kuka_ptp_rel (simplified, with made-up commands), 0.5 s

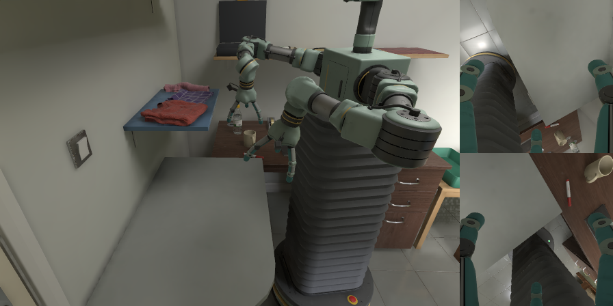R joints 102 36 -102 121 -125 119 26, 407 -199 1110, -3 -27 -96, -96 -28 10, 142, tips 0 -82 147, 71 41 146, -71 41 146. L joints 92 65 -87 139 -126 94 49, 392 233 1115, 26 -17 -95, 97 4 25, 142, tips 0 82 147, 71 -41 146, -71 -41 146. Torso joints 495. Base. Camera 593 942 1543, -9 -87 -48, -99 11 -2

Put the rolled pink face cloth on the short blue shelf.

END
